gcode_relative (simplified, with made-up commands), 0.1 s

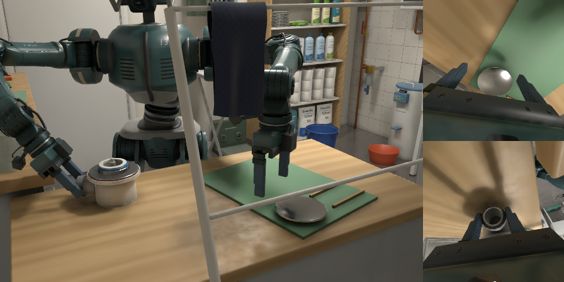R 516 -126 35, -2 59 -81, -100 -4 0, 50. L 603 319 80, 0 -1 -100, -83 56 -1, 110. Base. Camera 1381 179 444, -94 1 -33, 2 100 -2

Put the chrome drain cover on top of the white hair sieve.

T1 G91 G1 X0.0 Y0.0 Z0.0 A0.0 B0.0 C0.0 S39.7
T2 G91 G1 X2.0 Y9.0 Z-1.5 A0.1 B0.0 C0.8 S109.6
